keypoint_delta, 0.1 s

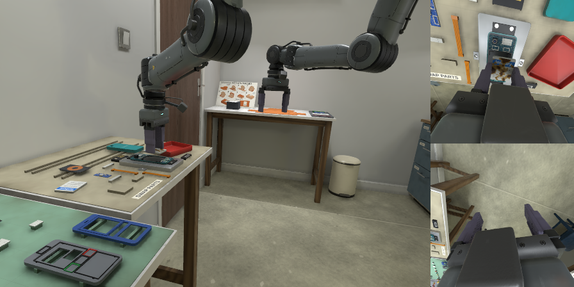R 238 103 1045, 0 100 0, 97 0 25, 94. L -182 213 786, -1 100 0, 29 0 96, 45. Base. Camera 268, 1 24 97, 100 -4 0

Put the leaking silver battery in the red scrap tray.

R500500501 L508499532503499489502499510 B500500500
